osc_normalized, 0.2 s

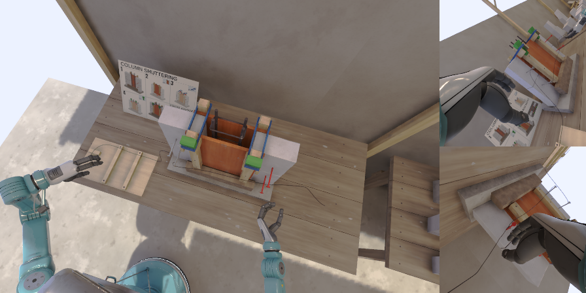R 634 -474 217, 93 -37 -3, 35 91 -22, 22, tips 15 28 124, 21 65 126, 4 65 125. L 556 236 363, 50 -28 -82, -57 61 -56, 66, tips 15 -6 125, 21 -87 126, 4 -87 126. Base. Camera 459 -261 1203, 35 8 -93, 29 -96 2

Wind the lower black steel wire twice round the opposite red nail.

[0.045, -0.018, -0.001, 0.628, -0.043, -0.011, 0.53, 0.000, 0.000, 0.000, 0.000, 0.000, 0.000, 0.000, 0.000, 0.000, 0.000, 0.000, 0.000, 0.000, 0.000, 0.000, -0.38, 0.000, 0.000, 0.000, 0.000, 0.000, 0.000, 0.000, 0.000, 0.000, 0.000, 0.000, 0.000]
